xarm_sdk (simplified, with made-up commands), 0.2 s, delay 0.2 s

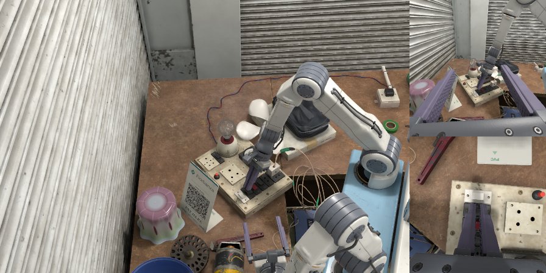R 691 -128 94, 23 35 -91, 84 -55 0, 6. L 550 194 402, 44 -90 -7, -89 -44 12, 80. Camera 361 921 1635, 28 -60 -75, -94 -35 -7
right.set_servo_cartesian([691.1, -127.6, 94.5, 179.9, -24.5, 57.0])
right.set_gripper_position(59)
left.set_servo_cartesian([549.6, 194.3, 401.9, 119.8, -81.9, -3.5])
left.set_gripper_position(850)

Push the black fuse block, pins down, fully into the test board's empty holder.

right.set_servo_cartesian([692.0, -126.7, 83.6, 179.9, -24.6, 57.0])
right.set_gripper_position(5)
left.set_servo_cartesian([549.7, 194.4, 401.8, 119.8, -81.9, -3.5])
